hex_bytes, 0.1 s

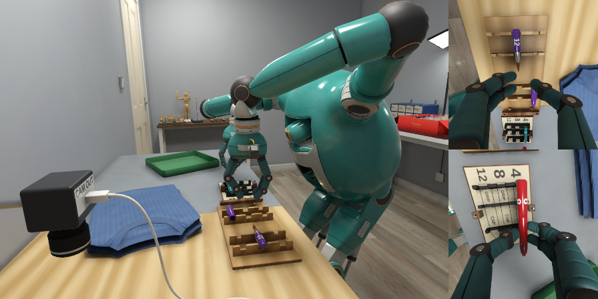R 13 272 957, -20 98 -8, -98 -20 -6, 8, tips 0 -13 145, 12 13 147, -12 12 147. L 48 243 620, 0 100 2, -100 0 -6, 21, tips 0 20 146, 12 -19 147, -12 -19 147. Base. Camera 365, -1 21 98, 100 4 0

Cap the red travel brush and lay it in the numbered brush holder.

83179184B7E97C97CAFFF8008008008008008008008008008EB7B48A08008147C5D36800800800800800800800800800800800800
